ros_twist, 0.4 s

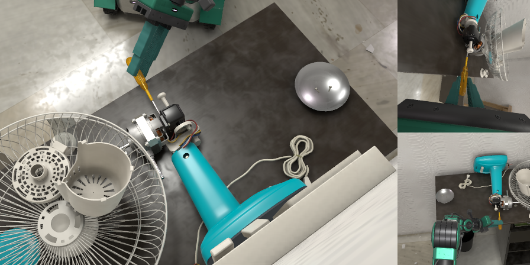R 967 155 31, 76 -31 -57, 38 -50 78, 19. Camera 1404 372 901, -34 -6 -94, -17 98 0

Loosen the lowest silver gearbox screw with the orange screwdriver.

twist: {linear: {x: 0.004, y: -0.004, z: 0.005}, angular: {x: 1.24, y: 0.99, z: -0.01}}
gripper: {position: 0.000}
